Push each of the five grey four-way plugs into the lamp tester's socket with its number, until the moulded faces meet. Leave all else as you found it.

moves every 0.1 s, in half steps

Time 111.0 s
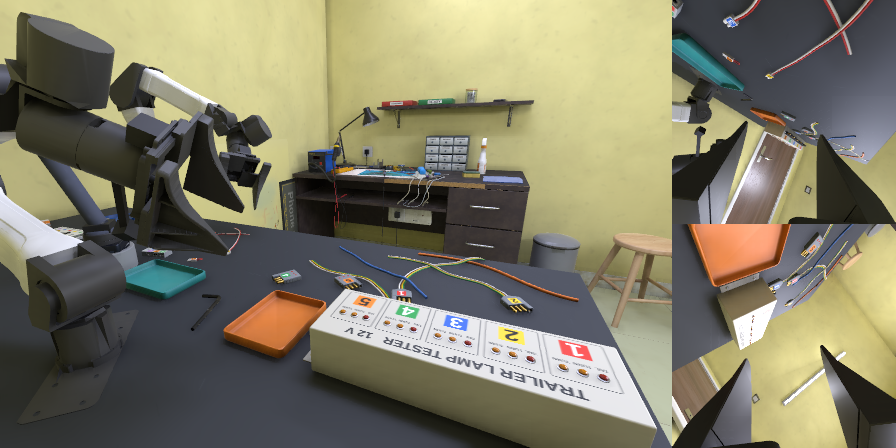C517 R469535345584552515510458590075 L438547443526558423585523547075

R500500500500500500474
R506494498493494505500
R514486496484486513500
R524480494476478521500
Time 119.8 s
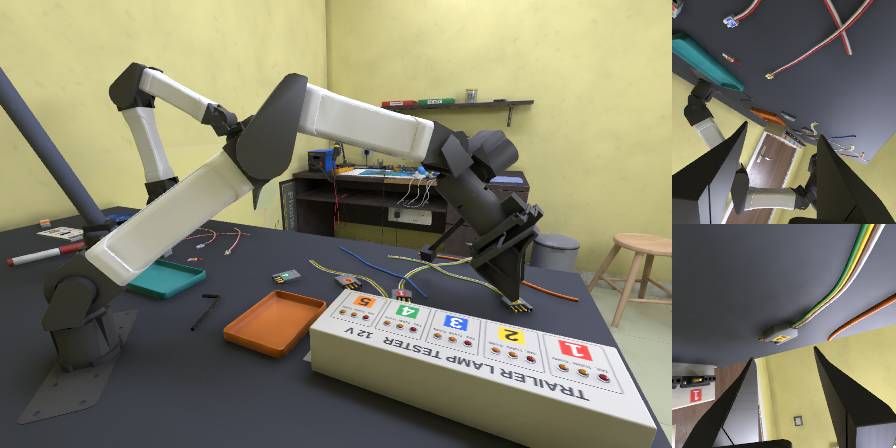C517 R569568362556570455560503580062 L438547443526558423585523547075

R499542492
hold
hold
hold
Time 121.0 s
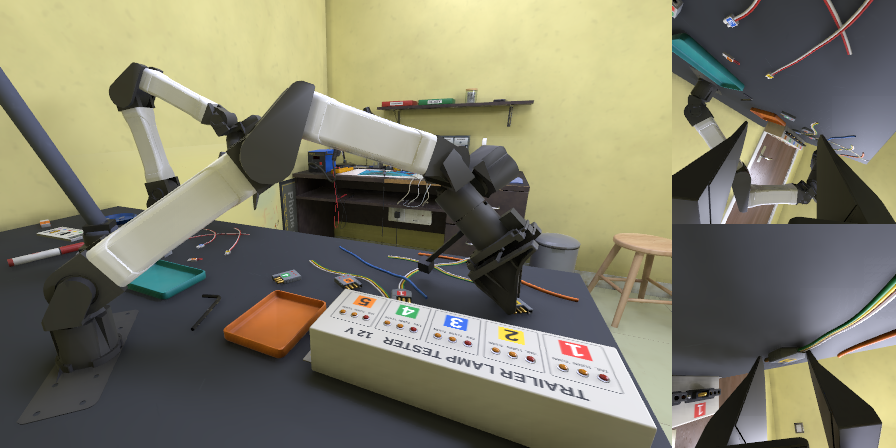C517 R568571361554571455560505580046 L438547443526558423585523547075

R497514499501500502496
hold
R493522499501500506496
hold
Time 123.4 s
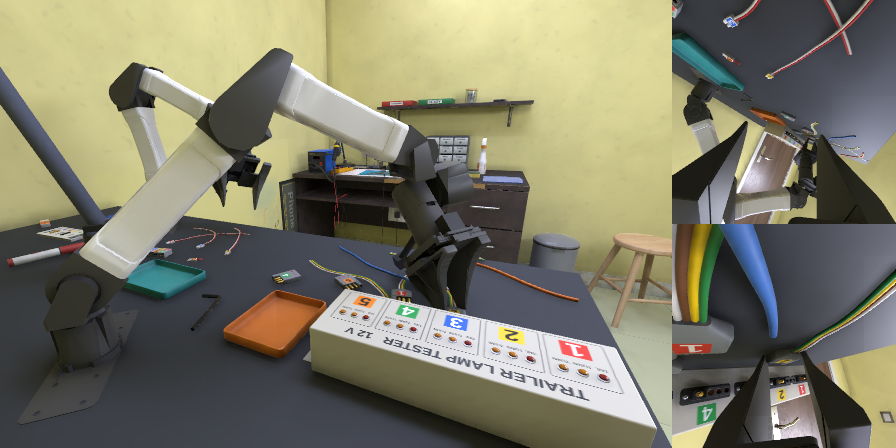C517 R548562357537566434590493543037 L438547443526558423585523547075

hold
hold
R460540489497500523525
R465532493
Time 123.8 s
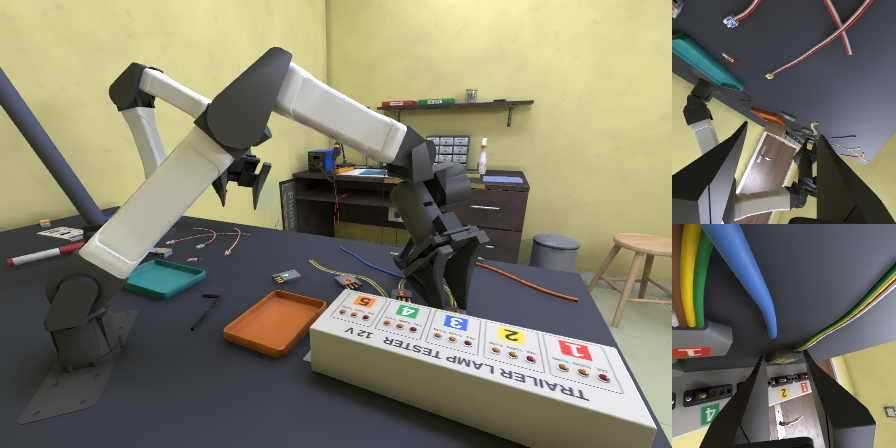C517 R546564356535565433591494542041 L438547443526558423585523547075

hold
hold
hold
hold
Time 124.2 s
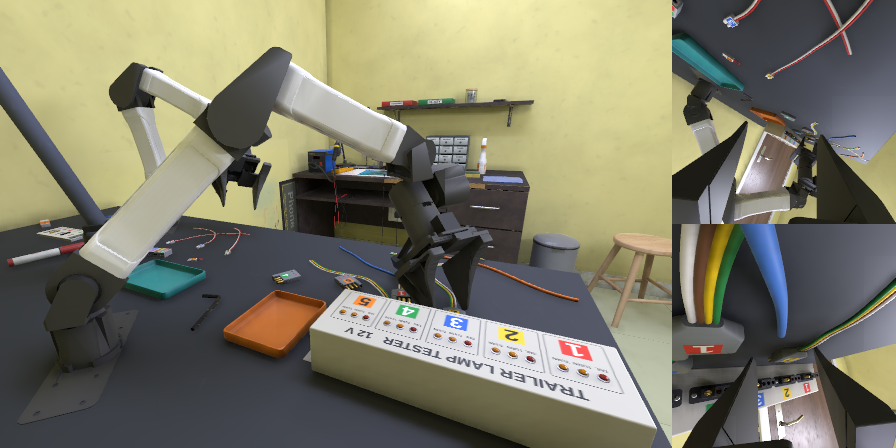C517 R543567355531566432591500542062 L438547443526558423585523547075

hold
hold
hold
R500486504504496509487 L521502493501486508460
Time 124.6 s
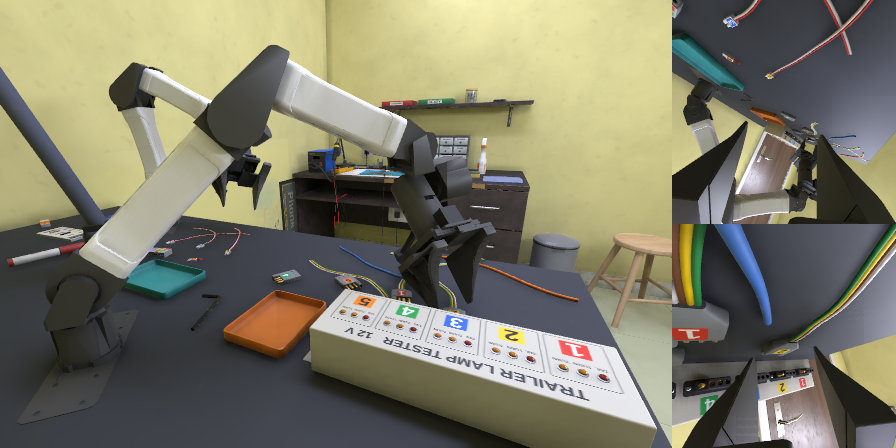C517 R542567355531566432591501542062 L438547443526558423585523547075

R497472503505492517500 L543502484502472514460
R492472501506484524500 L560500477503464516460
R488484498505478528500 L564496471501462517476
R484494498505472533500 L566492466497462514500
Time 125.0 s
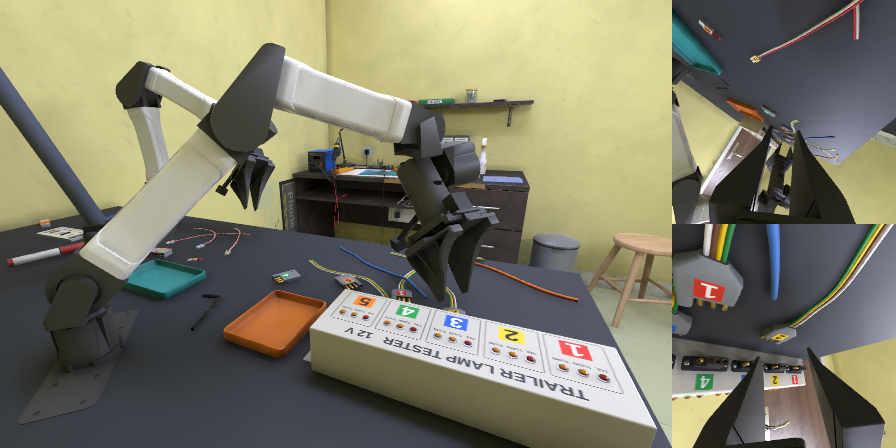C517 R541562356527572436586511550049 L447547439535562430571531563025

R487492499507472532500 L568492460495460513500
R487492501508470529500 L565494459494460511500
R489494500507470527500 L561496459491460510500
R487498499508468529500 L563496458489460509500
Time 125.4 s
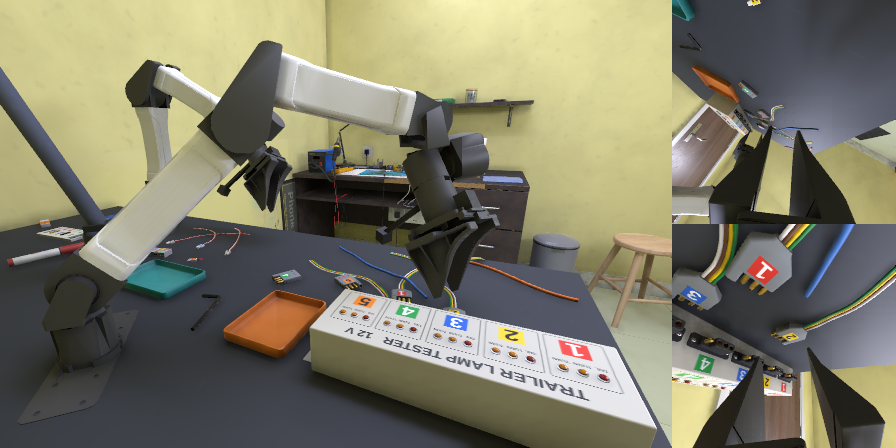C517 R539561356524580444571525566049 L459546432547563438550539578025

R488492498509468527500 L563494458486462508500
R490492496510468524500 L562494456483462507500
R491492495510466524500 L558494452481462506500
R492490497509466522500 L555494451478464505500
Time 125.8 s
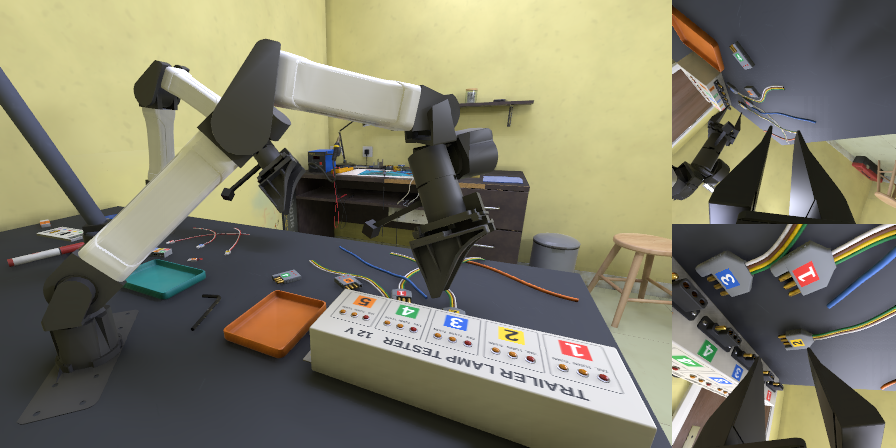C517 R536560355520587454550532581049 L470546424558560445527549583025

R493488499510464519500 L555492451477464503500
R494492501512464519500 L553492451477466503500
R495494498512464519500 L551494452475468502500
R497490497512464517500 L549494451472468501500
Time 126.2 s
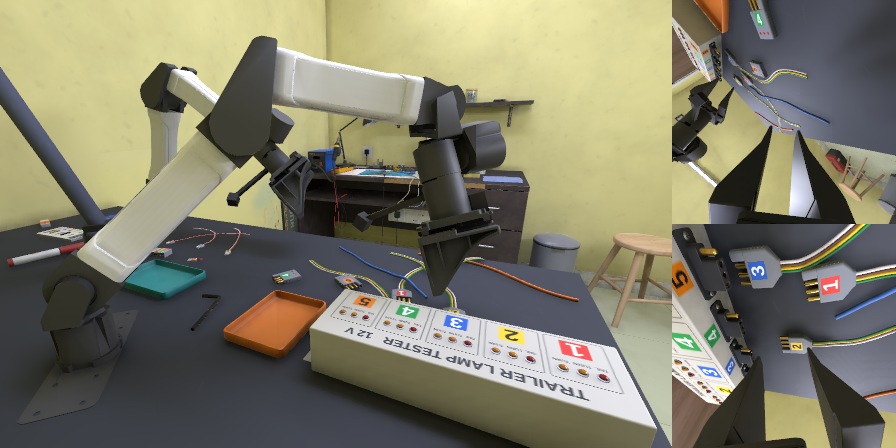C517 R535559355517592465526530592049 L479545416569554451507562578025

R496492495511462515500 L546494450470468502500
R498494496512462512500 L544494451470470502500
R498498496512462512500 L545494453470470500500
R503494497513460510500 L541494454468472501500
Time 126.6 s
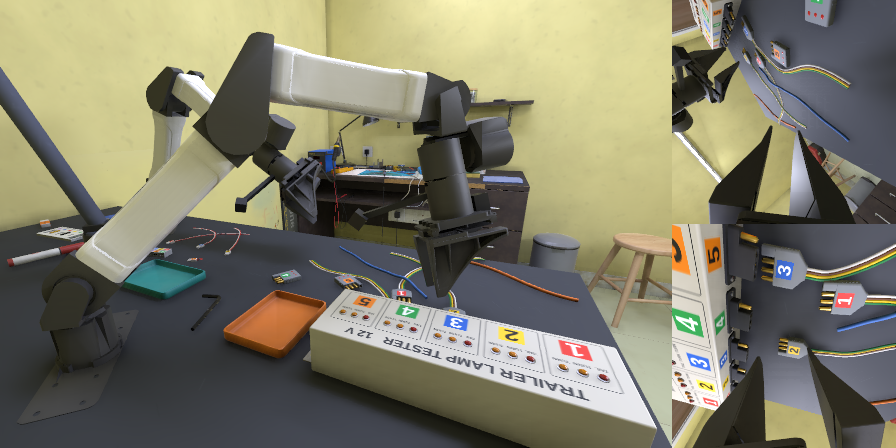C517 R534559354516596475499525597049 L488544407577546457491575565025

R503492497514460507500 L537492454467474499500
R505492496514460507500 L533490455467474499500
R505496496512460508500 L532490458467476499500
R508494499513460505500 L521492472476484499500
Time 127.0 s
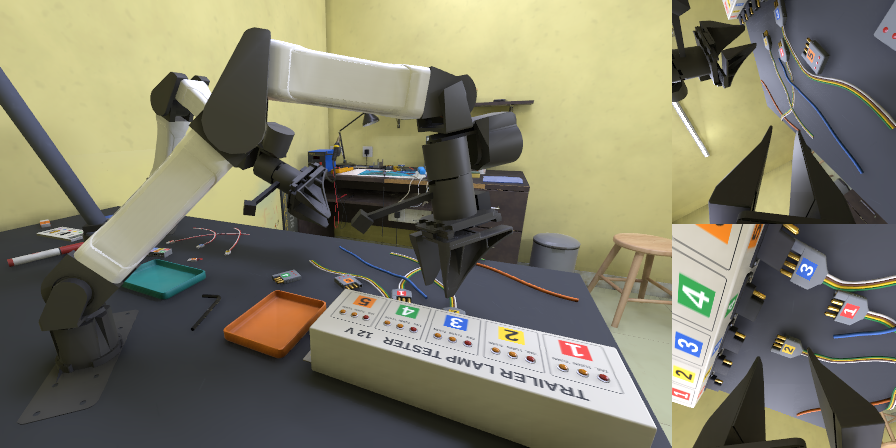C517 R535558354515598488473516595049 L494542399584537462482587545025

R506500499513460505500 L511496485
R506502499513460505500
R508504499512460503500
R510506498512460503500
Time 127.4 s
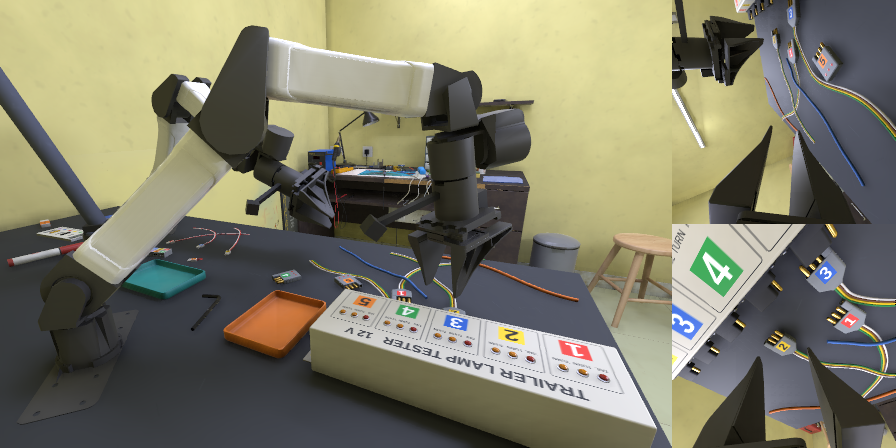C517 R536558354513599499448507585049 L495542398586536463480589540025

R511512500514460503500
R512512502513460501500
R510514502513460501500
R512516502513460501500
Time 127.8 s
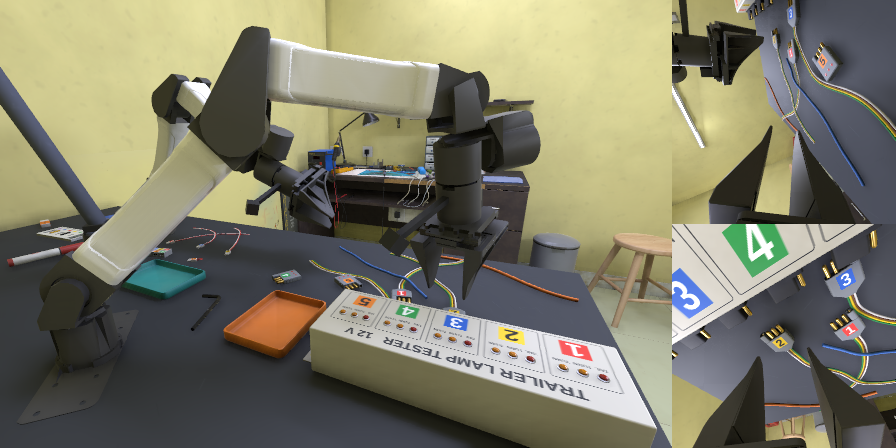C517 R537559354511599510430501572049 L495542398586536462480589540025

R513516501515460500500
R514516503516460497500
R515512505516460496500
R512516503516462496500
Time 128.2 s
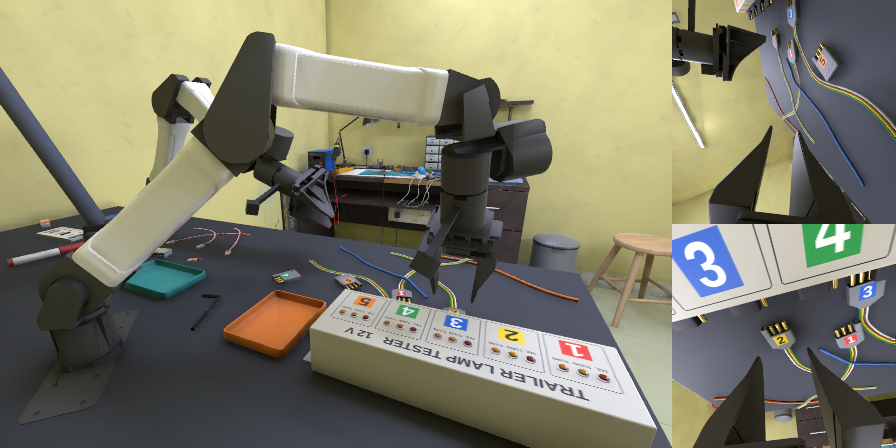C517 R540562354508597522414496551049 L495542398586536462480589540025

R515514505515466494500
R510510502509478496500
hold
hold
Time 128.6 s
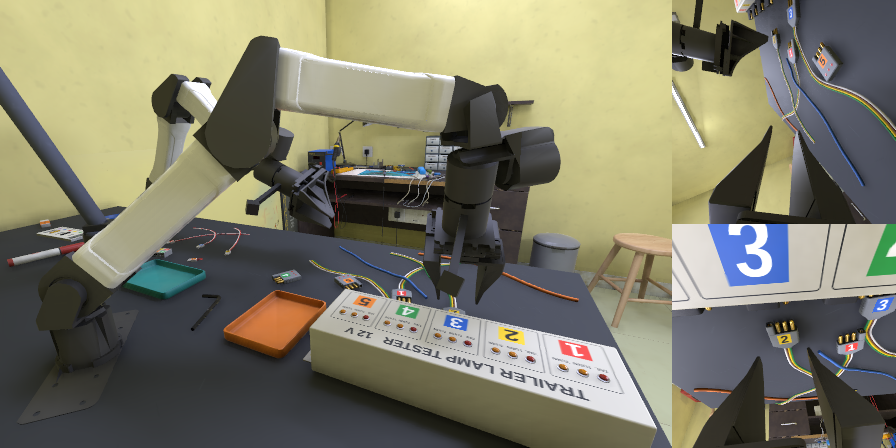C517 R542563355506595530406495533049 L495542398586536462480589540025

hold
R501510506
R500516511502500499500
R497526508
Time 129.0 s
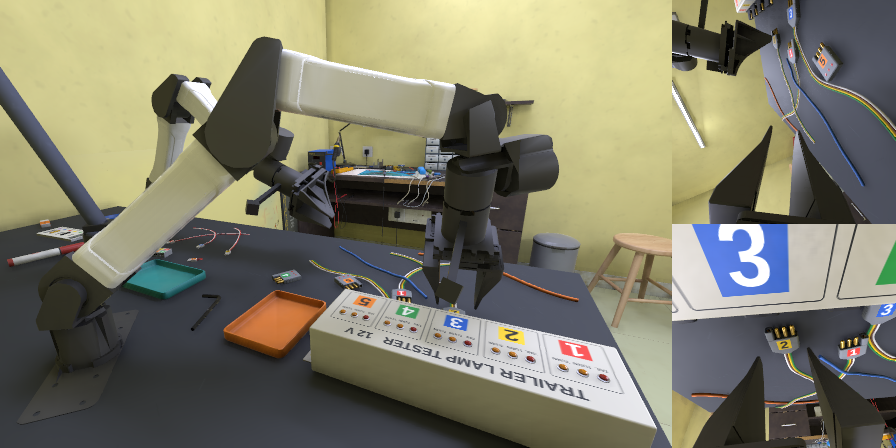C517 R542565356507595530406497533049 L495542398586536462480589540025

R491530508
R491526508
R492518508501500502500
R498502501501500502500 L500500500500500500500
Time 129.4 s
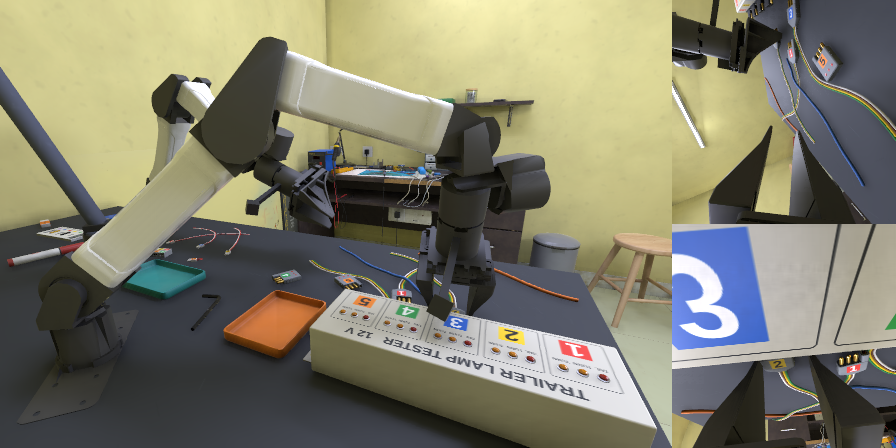C517 R542567356509595530406498533049 L495542398586536462480589540025

R496508502500500504500
hold
hold
R505494502
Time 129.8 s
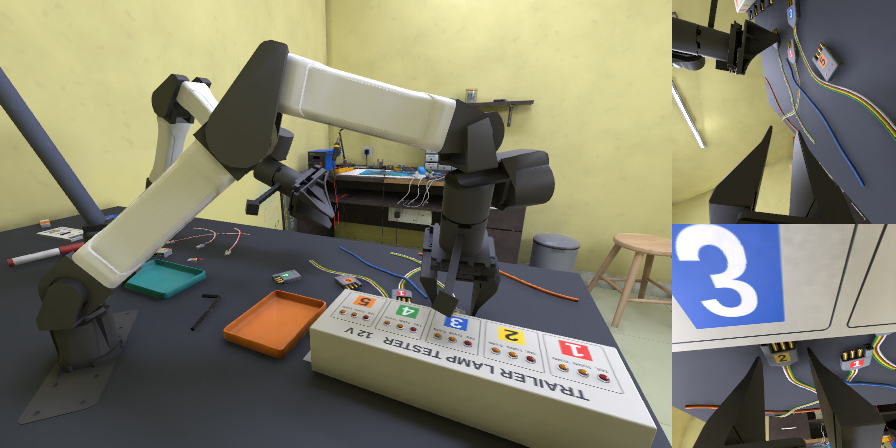C517 R541570356505595530406495533049 L495542398586536463480589540025

R508494503
R515498509
R515504511502500495500
hold
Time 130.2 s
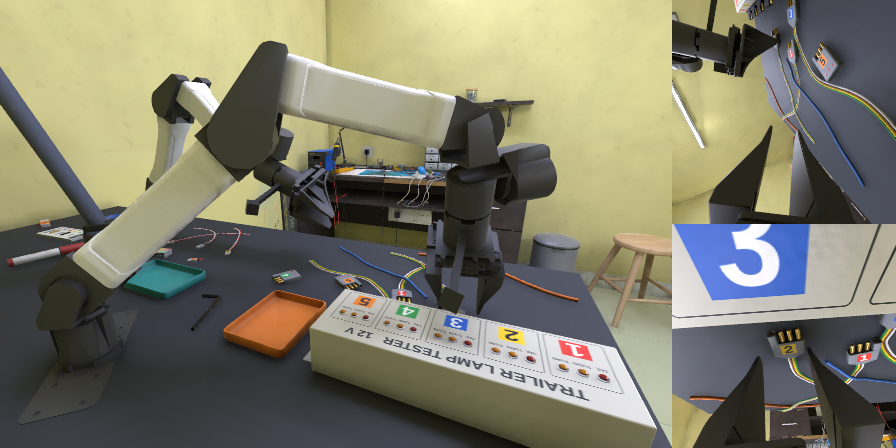C517 R543569357508595530406497533049 L495542398586536462480589540025

hold
R497510503
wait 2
R494504496500500504500
R491498489501500506500
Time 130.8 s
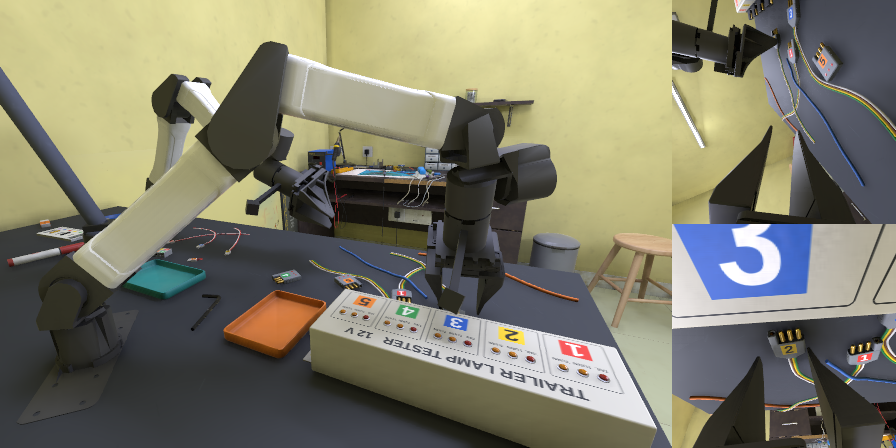C517 R543569356507595530406496533049 L495542398586536462480589540025

R490494491499500507500
R492494492
R496500500
R493510505
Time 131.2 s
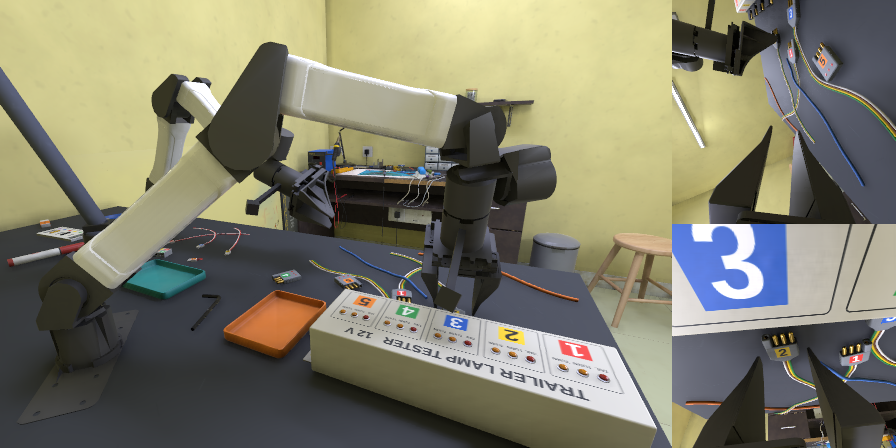C517 R541569356505595530406494533049 L495542398586536463480589540025

R495516504
R498514505
R500506504
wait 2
R504500505499498498460
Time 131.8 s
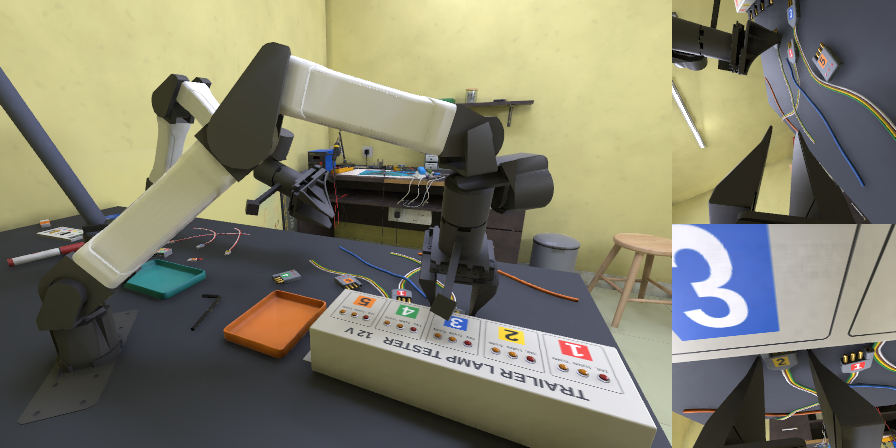C517 R540571356504595530406493534049 L495542398586536463480589540025

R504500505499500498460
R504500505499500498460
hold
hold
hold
